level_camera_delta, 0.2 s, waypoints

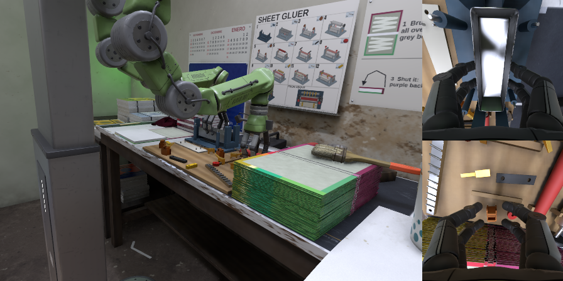R 164 266 850, 0 100 0, 62 0 78, 34, tips 18 -25 146, 18 25 147, -18 25 147, -18 -25 146. L 34 256 1202, 0 100 -1, 76 1 65, 52, tips 18 34 146, 18 -34 147, -18 -35 147, -18 34 147. Base. Camera 1185, 1 25 97, 100 -5 0

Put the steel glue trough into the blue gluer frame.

R500500500500500500501t500500500i500500500m500500500r500500501 L500501499500500500485t500485497i500521495m500521495r500479495 B500500500
